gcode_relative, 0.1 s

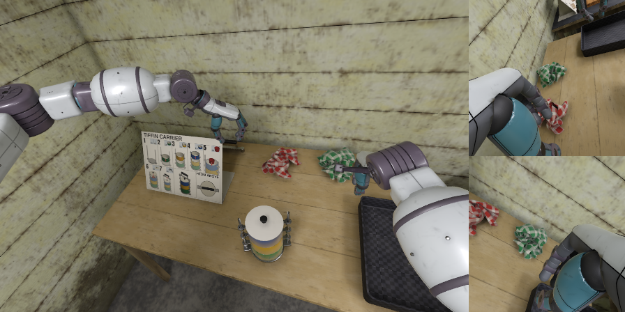R 767 -361 256, 0 0 -100, 99 10 0, 16, tips 22 40 153, 30 76 155, 6 76 154. L 777 93 321, -4 2 -100, -64 76 4, 42, tips 21 -26 153, 30 -89 155, 6 -89 154. Base. Camera 255 -301 858, 57 43 -70, 47 -87 -15

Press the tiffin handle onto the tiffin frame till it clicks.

T1 G91 G1 X0.0 Y0.0 Z0.0 A0.0 B0.0 C0.0 S15.9
T2 G91 G1 X15.3 Y16.3 Z4.2 A-0.1 B-0.1 C4.9 S42.7
